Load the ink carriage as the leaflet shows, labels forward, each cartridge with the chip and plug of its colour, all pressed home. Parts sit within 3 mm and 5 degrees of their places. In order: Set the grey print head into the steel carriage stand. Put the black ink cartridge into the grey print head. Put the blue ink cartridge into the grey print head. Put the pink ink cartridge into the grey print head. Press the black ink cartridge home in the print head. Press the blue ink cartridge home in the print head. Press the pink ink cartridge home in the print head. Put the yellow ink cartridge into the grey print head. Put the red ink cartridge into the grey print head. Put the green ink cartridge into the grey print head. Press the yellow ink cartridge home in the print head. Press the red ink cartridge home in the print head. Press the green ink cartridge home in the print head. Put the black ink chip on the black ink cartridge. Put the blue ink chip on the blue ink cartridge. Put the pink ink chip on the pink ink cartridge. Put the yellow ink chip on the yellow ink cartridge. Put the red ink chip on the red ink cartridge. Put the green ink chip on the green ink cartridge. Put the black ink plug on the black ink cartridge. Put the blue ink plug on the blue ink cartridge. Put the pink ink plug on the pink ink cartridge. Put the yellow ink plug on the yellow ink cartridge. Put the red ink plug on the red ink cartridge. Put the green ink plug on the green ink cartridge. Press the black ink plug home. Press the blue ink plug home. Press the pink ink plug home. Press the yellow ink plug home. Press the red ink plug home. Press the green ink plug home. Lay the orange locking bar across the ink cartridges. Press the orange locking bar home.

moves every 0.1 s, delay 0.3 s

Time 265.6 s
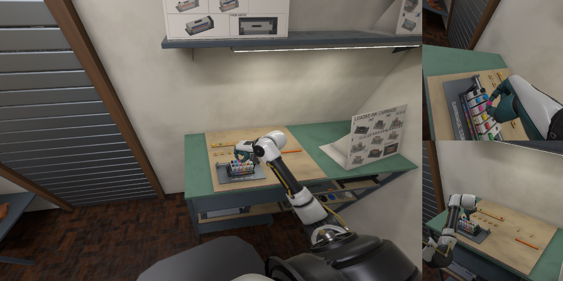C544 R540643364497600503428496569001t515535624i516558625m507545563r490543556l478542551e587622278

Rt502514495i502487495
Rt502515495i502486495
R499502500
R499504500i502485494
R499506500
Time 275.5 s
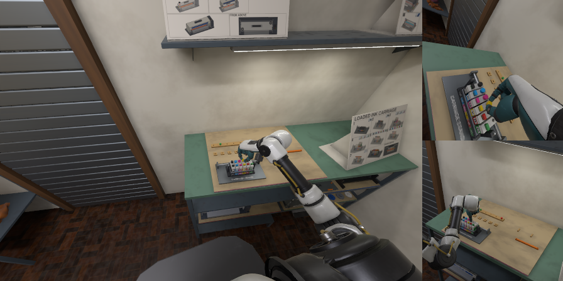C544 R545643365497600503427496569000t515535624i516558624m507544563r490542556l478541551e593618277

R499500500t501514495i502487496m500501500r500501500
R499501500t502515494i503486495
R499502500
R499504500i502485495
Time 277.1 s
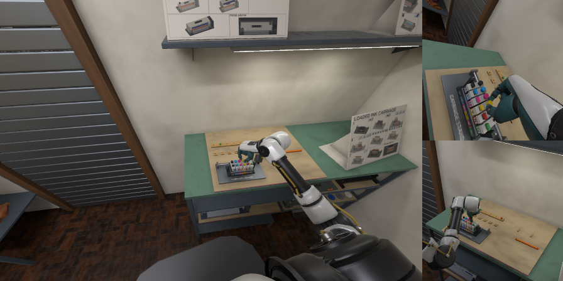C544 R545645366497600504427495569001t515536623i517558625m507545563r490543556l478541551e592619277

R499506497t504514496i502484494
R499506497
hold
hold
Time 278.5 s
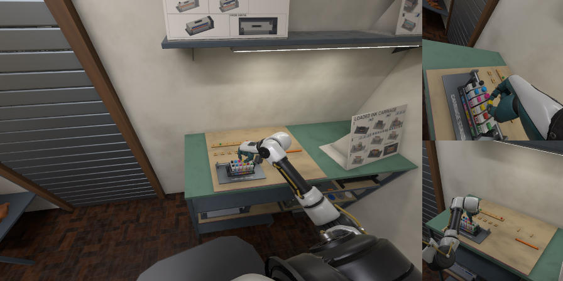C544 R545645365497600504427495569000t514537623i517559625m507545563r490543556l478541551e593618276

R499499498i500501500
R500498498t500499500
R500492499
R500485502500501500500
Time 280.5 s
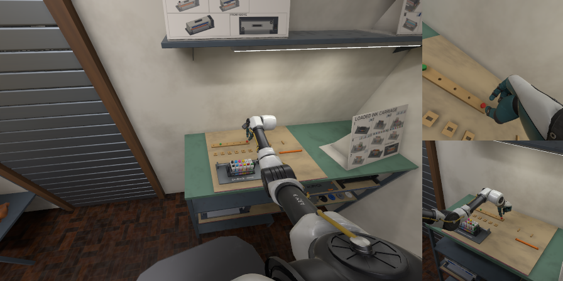C544 R564656417499600503487496599006t515532624i516562626m506543574r490540566l479539559e558608312

hold
R499499498t500498500i499501500
R497504498i499502500
R496510498
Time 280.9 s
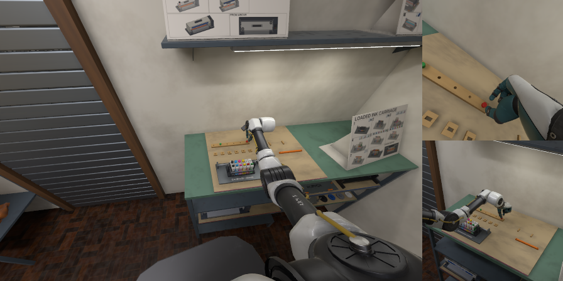C544 R564656418499600504487496599005t515532624i516562626m506543574r490540566l479539560e558608313

R496510498i500501500
R498506498
hold
hold
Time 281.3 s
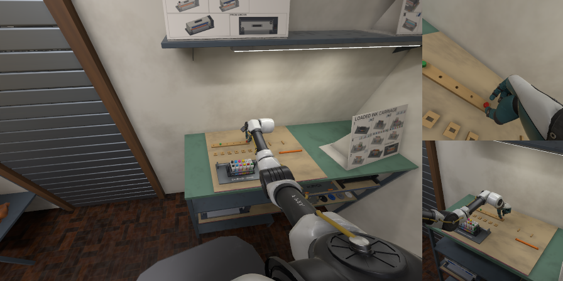C544 R563660418499600504487496599008t515530624i515563626m506543574r490540566l479539560e557609313

hold
Rt500504500i500495500
hold
Rt500501500i500498500
Rt501506499i501494498m500500499r500500499l500501499
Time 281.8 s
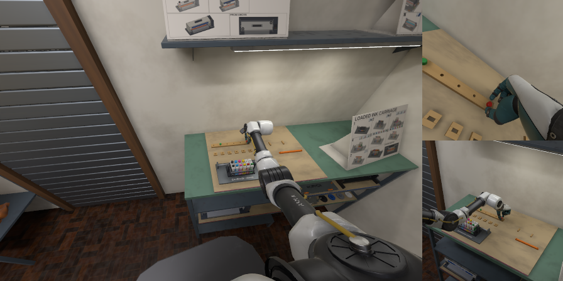C544 R563661417499600504487496599008t515530624i515563626m506543574r490540566l479539560e557609312

Rt501510498i501490497m500500497r500500497l501500497
Rt501512496i502489496l501500497
Rm500500497r500500497l501501497
Ri502490497m500500497r500500497l501500497
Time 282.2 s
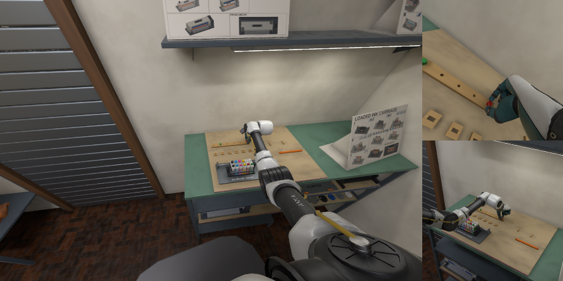C544 R563661417499600504487496599003t515533624i516559625m506543574r490540566l479539559e557609312

R500496499t501511497m500500497r500500497l500500498
R499492499m500500497r500500497l500500498
R499479498
R499460497m500500497r500501497l500501498
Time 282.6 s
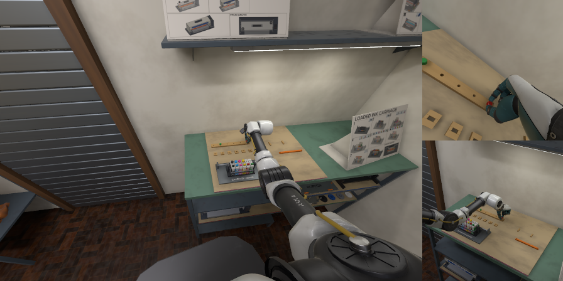C544 R563661417499600504487496599001t515535624i516558625m506544569r490540562l479539555e557609312

R498450489500497500500t501509498i501491497m500500497l500501498
R494450476500491500500t501507498i501493497m500500497r500501498
R490463460499485500500t501505498i500495498m500501498r500501499l500501499
R487479447499481500500t501504499i500496499m500501500l500501501
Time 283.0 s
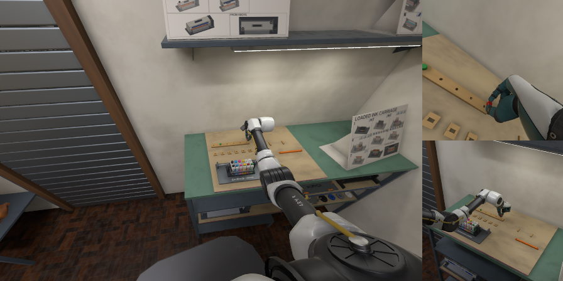C544 R563650417499600505487495599001t515535624i517558625m506544566r490541558l479540553e560610311

R484493437499477500500t501506498i501494498m500500502r499501501l500500501
R482498430499474501500t501510497i502490497m500500501r499501500
R482499429499473501500t501511497i502489496m500500499l500500499
R483500433499475501500m500501498r500501498
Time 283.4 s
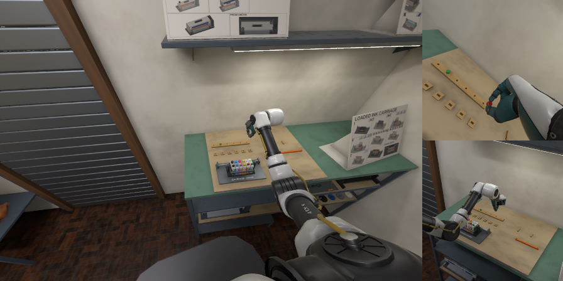C544 R559638400499600505466496594002t515534624i516559625m506545564r490542557l478541552e574617298

R485500443499478501500
R489502462498485501500
R493505478498491501500
R496507492
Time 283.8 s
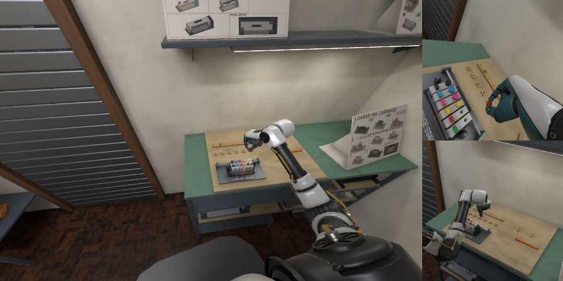C544 R552638374498600504435495576001t515535624i517558625m506545564r490543557l478541552e596613281

R498507498
R499504500t501510497i501491497
hold
Rm500500499
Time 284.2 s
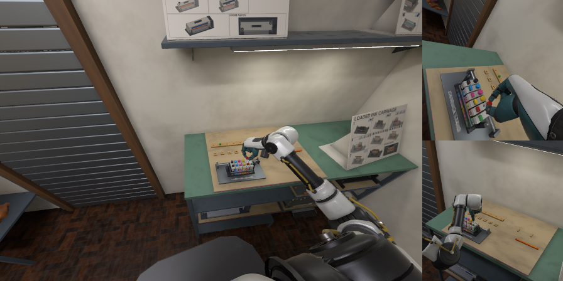C544 R549640365497600503427496569001t515535624i517558625m506545563r490543556l478541551e600611278

Rt501509497
hold
Ri501492497
R498499501t501510497i501491497
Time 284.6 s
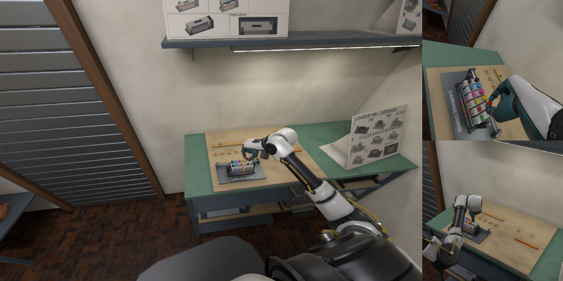C544 R549641365497600502427496569002t515535624i516558625m507545563r490543556l478541551e600612277

Rt501511497i501490497
hold
hold
Rt501508498i502491497
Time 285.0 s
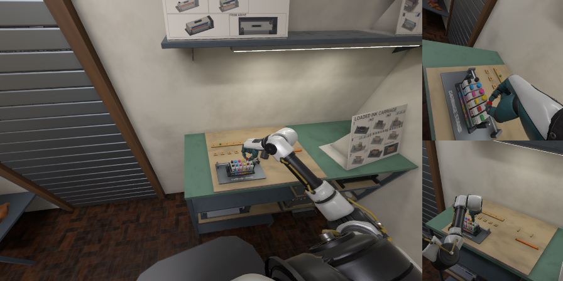C544 R549641366497600502427496569001t515535624i516558625m507545562r490543556l478541551e599612278

Rt500506498i501492497
R499500499t501510497i502489496
R499501499501500499500
R499502499t501512497
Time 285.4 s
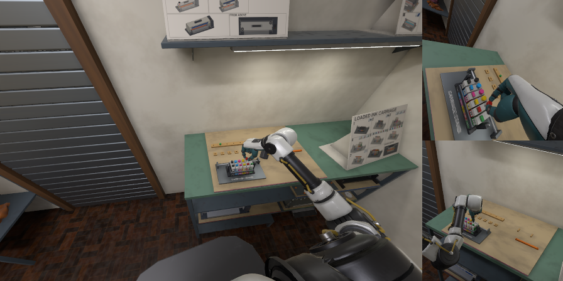C544 R549641366497600502427496569001t515535624i516558625m507545562r490543556l478541551e599612278

R499503499t501512496
R500503499
hold
R499500499
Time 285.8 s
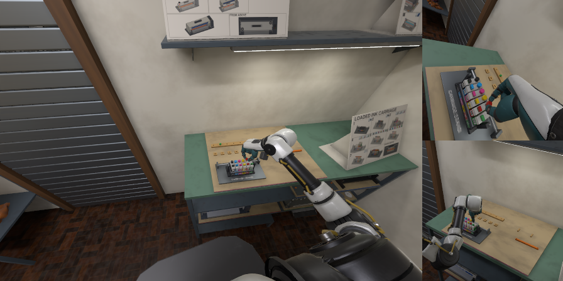C544 R549642366497600503427496569001t515535624i516558625m507545562r490543556l478541551e599613277

R499500499
hold
hold
Rt501512496i502487495
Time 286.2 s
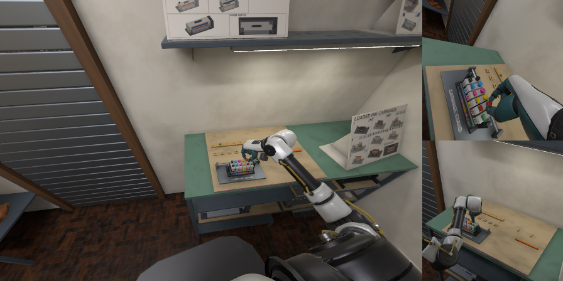C544 R550643366497600503427496569001t515535624i516558625m507545562r490543556l478541551e599613277

R499501500t501515495i502484494
R499502500t501516495
R499504499i503484494
R500505499t501516494
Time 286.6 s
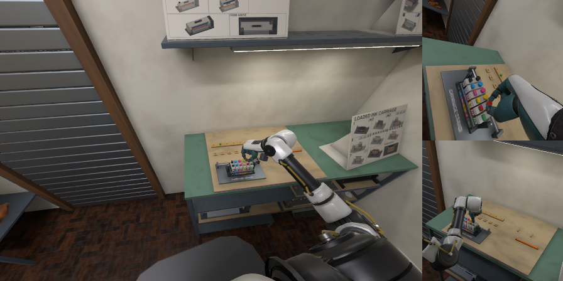C544 R550643365497600503427496569001t516535624i516558625m507545562r490543556l478541551e599613277

R500507500
R500508500
R500507500
R500506500
